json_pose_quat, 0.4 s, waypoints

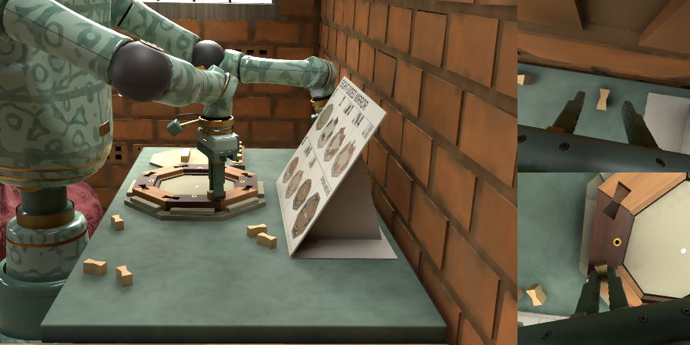R 403 -58 876, 0 0 -100, -51 86 0, 13. L 664 266 878, 32 4 -95, 7 -100 -2, 54. Base. Camera 611 -1245 1284, -10 95 -29, 99 11 2
{"right": {"position": [0.403, -0.058, 0.876], "rotation": [0.002, -0.263, 0.965, 0.001], "gripper": 0.013}, "left": {"position": [0.664, 0.266, 0.878], "rotation": [0.014, -0.986, -0.034, -0.162], "gripper": 0.054}, "base": [0.000, 0.000, 0.000]}

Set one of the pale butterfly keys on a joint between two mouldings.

{"right": {"position": [0.403, -0.058, 0.875], "gripper": 0.024}}
